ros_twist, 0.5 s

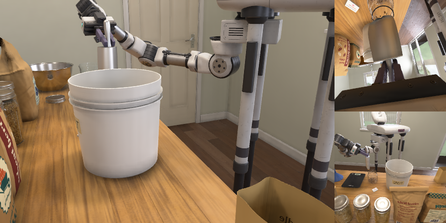R 561 347 297, -71 47 -52, -54 -84 0, 17. Camera -15 1154 387, 38 -86 -33, -91 -41 -1

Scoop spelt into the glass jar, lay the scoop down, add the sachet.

twist: {linear: {x: -0.002, y: 0.001, z: 0.003}, angular: {x: 0.00, y: -0.02, z: 0.00}}
gripper: {position: 0.000}
